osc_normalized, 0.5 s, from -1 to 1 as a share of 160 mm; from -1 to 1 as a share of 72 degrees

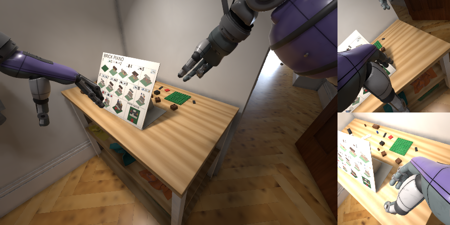R 573 -10 281, -17 70 -70, 89 -19 -41, 38, tips 15 22 124, 23 74 125, 6 75 125, -10 41 65. L 453 252 224, 0 0 -100, -71 70 0, 96, tips 15 12 123, 21 -106 124, 4 -106 125, -12 -107 122. Base. Head 4 35. Camera 217 6 398, 82 6 -57, 7 -100 0

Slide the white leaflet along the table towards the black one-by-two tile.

[0.081, 0.275, 0.123, 0.116, 0.036, -0.054, 0.17, 0.000, 0.006, -0.002, -0.001, -0.006, -0.002, 0.000, -0.011, -0.001, 0.000, -0.007, -0.003, -0.002, 0.000, 0.001, 0.000, -0.001, -0.004, -1.00, 0.000, 0.000, 0.000, 0.000, 0.000, 0.000, 0.000, 0.000, 0.000, 0.000, 0.000, 0.000, 0.000, 0.000, 0.000, 0.000, 0.000]
